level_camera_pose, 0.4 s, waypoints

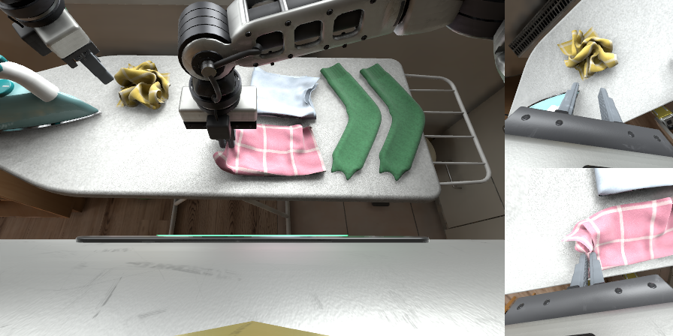R -48 395 233, 1 100 0, 100 -1 0, 6. L -279 323 343, 0 98 17, 64 13 -75, 37. Base. Head 0 66. Camera 1325, 0 91 41, 100 0 0
R488599308501600500600499500006 L430581336500598517564513425037 B500500500 E500500

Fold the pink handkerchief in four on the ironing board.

R490597308500600500600500500004 L430581336500599517564513424037
